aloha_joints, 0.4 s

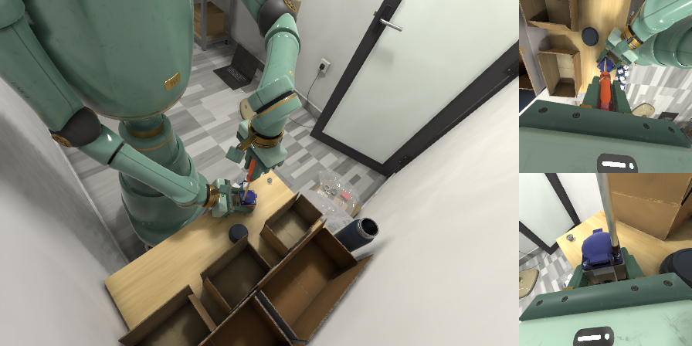R joints 0 -3 -11 64 97 -24 82, 440 -52 767, 74 53 -41, 58 -82 -1, 51. L joints 69 -6 -81 69 101 -113 -9, 432 -85 995, -1 0 -100, -88 47 1, 23. Torso joints 447. Base. Camera 504 -407 1461, -9 57 -82, 88 43 20
[1.202, -0.104, -1.406, 1.201, 1.754, -1.964, -0.154, 0.21, 0.006, -0.061, -0.184, 1.110, 1.691, -0.427, 1.424, 0.47, 0.447, 0.000, 0.000, 0.000]

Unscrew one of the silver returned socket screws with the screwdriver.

[1.219, -0.097, -1.444, 1.191, 1.761, -1.913, 0.798, 0.00, 0.003, -0.060, -0.191, 1.120, 1.673, -0.412, 1.436, 0.38, 0.446, 0.000, 0.000, 0.000]
